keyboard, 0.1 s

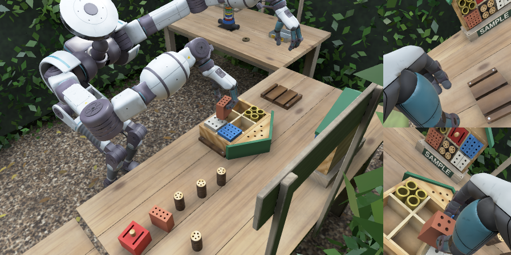R 86 764 980, 0 100 0, 82 0 -57, 30, tips 22 32 153, 29 83 155, 5 83 155. L 409 697 1321, 0 100 0, -68 0 73, 51, tips 21 -23 153, 30 -94 155, 6 -94 154. Camera 940, -5 68 73, 100 7 0

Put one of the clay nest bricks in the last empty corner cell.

R> d13 w19 e3 x15
